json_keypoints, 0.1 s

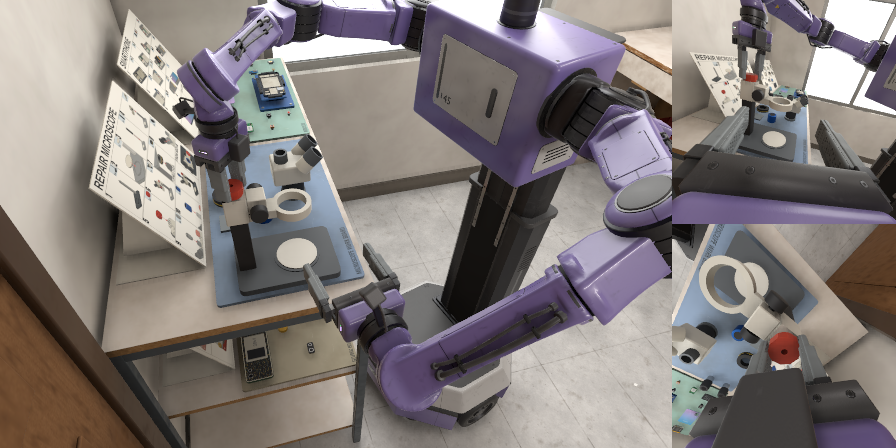R 603 -79 1082, 1 0 -100, 80 60 0, 40. L 512 171 1068, -7 -100 0, -100 7 0, 94. Base. Camera 739 575 1607, -34 -63 -70, -88 48 0
{"right": {"points": [602.8, -79.0, 1202.1, 579.3, -97.4, 1082.0, 627.4, -60.9, 1082.2]}, "left": {"points": [519.8, 290.5, 1067.7, 454.8, 174.6, 1067.7, 568.6, 167.0, 1067.4]}, "base": [0.0, 0.0, 0.000]}

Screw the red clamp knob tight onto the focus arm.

{"right": {"points": [602.3, -78.1, 1201.9, 575.1, -77.5, 1081.8, 630.2, -79.7, 1082.0]}, "left": {"points": [519.8, 291.0, 1067.7, 454.9, 175.1, 1067.7, 568.6, 167.5, 1067.3]}}
